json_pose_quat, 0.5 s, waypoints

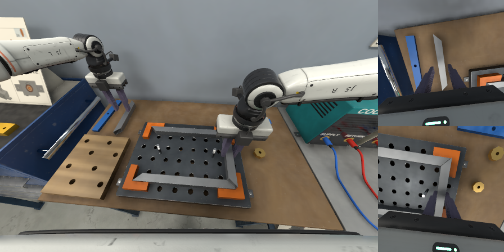R 360 -139 917, 1 0 -100, -8 -100 0, 25. L 593 316 916, -1 0 -100, -7 -100 0, 45. Base. Head 0 50. Camera 147 0 1316, 64 0 -77, 0 -100 0
{"right": {"position": [0.360, -0.139, 0.917], "rotation": [0.000, -0.999, 0.041, -0.004], "gripper": 0.025}, "left": {"position": [0.593, 0.316, 0.916], "rotation": [0.000, 0.999, -0.037, -0.004], "gripper": 0.045}, "base": [0.000, 0.000, 0.000], "head": [0.001, 0.872]}

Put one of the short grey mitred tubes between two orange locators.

{"right": {"position": [0.360, -0.138, 0.902], "gripper": 0.000}}
